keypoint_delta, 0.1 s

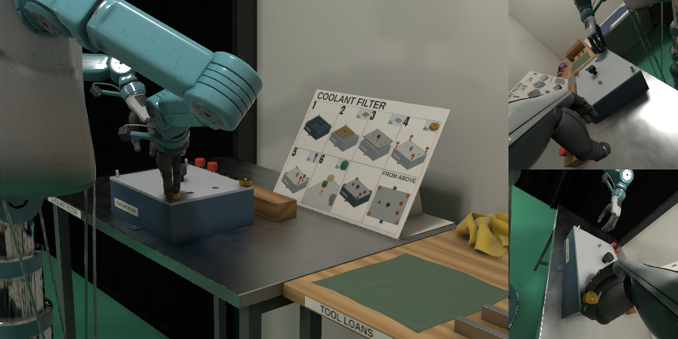R -173 403 1430, 0 100 0, 1 0 100, 20, tips 15 29 124, 24 63 124, 5 66 125. L -276 388 1786, 0 100 0, -74 0 68, 50, tips 15 -14 124, 22 -79 125, 4 -79 125. Base. Camera 511, 0 24 97, 100 0 0

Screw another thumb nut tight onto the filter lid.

R501501501496500515504500485t502521493i499493498m500487495 L500500500497500504504500497t500500500i500500500m500499500 B500500500
